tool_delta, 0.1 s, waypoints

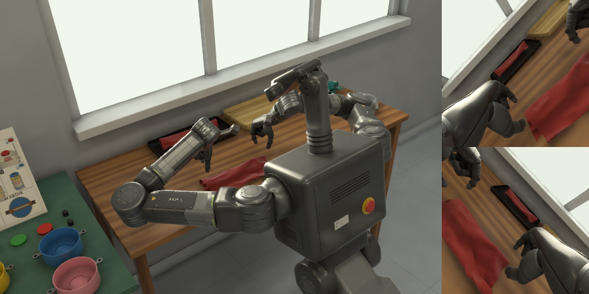R 98 843 1292, -1 100 1, -75 -2 66, 25, tips 15 19 125, 15 74 126, 6 44 75, -10 40 66, -21 39 59. L -109 843 1177, -1 100 1, 33 2 -94, 25, tips 15 -19 124, 15 -75 126, 6 -44 74, -10 -40 66, -22 -39 60. Base. Camera 937, -3 55 83, 100 6 0

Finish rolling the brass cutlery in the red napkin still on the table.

R502496502500500491499t500500500i500499500m500500500r500500500l500500500 L503503502500500510499t500500500i500501500m500500499r500500500l500500500 B500500500
